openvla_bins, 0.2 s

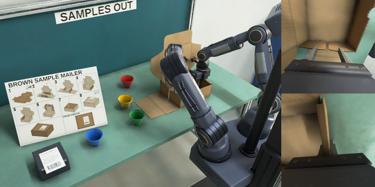R 356 -43 1614, -3 81 59, 85 -29 44, 11. L 171 -39 1465, -2 81 59, 54 51 -67, 69. Base. Camera 923, 2 -81 -59

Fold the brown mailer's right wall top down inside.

128 121 124 127 128 128 1 129 115 122 128 128 128 165 128 128 128
